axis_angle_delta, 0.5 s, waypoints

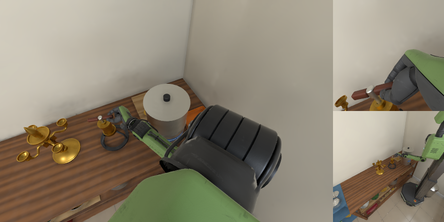R 558 -160 249, 73 55 -41, 65 -75 15, 6, tips 17 30 124, 16 58 126, 7 45 63, -10 43 56. Base. Camera 95 -56 848, 35 -44 -83, -78 -63 0

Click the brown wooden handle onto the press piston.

position: 0.0 0.0 0.0; rotation: -0.13 -0.30 -0.94 0.2; gripper: 1.4; thumb: 0.0 -0.6 0.0; index: -0.1 0.6 0.0; middle: 0.0 0.0 0.0; ring: -0.1 -0.1 -0.1
base: 0.0 0.0 0.0
